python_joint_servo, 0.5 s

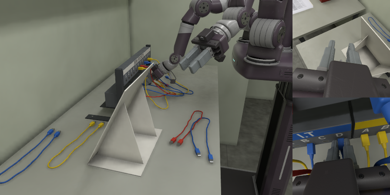R joints -25 57 25 82 35 -34 -14, 594 -18 88, 74 -1 -67, 0 -100 1, 14. L joints 55 -1 20 134 -9 -32 4, 320 527 364, 55 64 -53, 76 -65 -1, 29. Torso joints 790. Base. Camera 268 1191 563, 24 -88 -41, -97 -26 -1
right.servo_j([-0.437, 0.990, 0.437, 1.425, 0.619, -0.586, -0.238])
right.gripper.move(0.014)
left.servo_j([0.958, -0.012, 0.353, 2.338, -0.154, -0.552, 0.072])
left.gripper.move(0.029)
torso.move(0.790)
base.move(0.000, 0.000, 0.000)

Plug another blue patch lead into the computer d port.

right.servo_j([-0.424, 1.030, 0.401, 1.376, 0.646, -0.545, -0.284])
right.gripper.move(0.000)
left.servo_j([0.951, -0.007, 0.353, 2.333, -0.140, -0.550, 0.063])
